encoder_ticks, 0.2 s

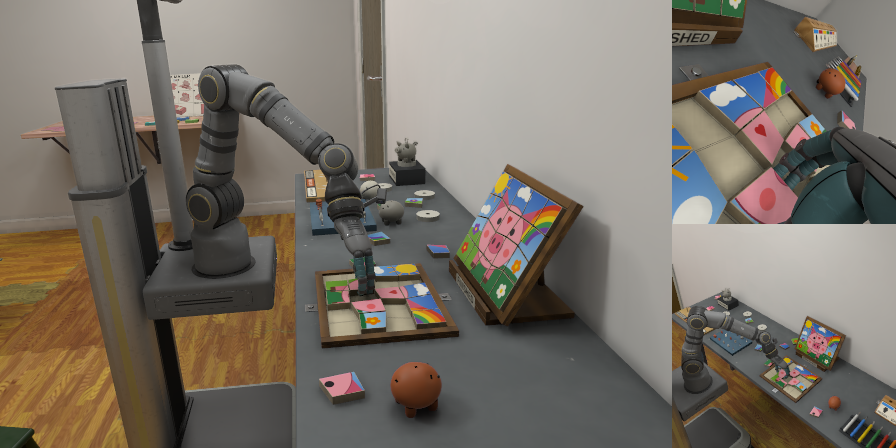R joints 32 9 -9 113 -40 37 73, 351 -335 21, 1 1 -100, 8 -100 -1, 41, tips 12 11 105, 20 65 106, 5 65 106. Torso joints 349. Base. Camera 259 -1147 420, 6 94 -33, 100 -8 -5
2414,2147,1944,3335,1592,2474,2878,41,12,11,105,20,65,106,5,65,106,349,0,0,2048

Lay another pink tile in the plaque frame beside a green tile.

2414,2144,1944,3334,1594,2476,2875,43,12,9,105,20,67,106,5,66,105,349,0,0,2048
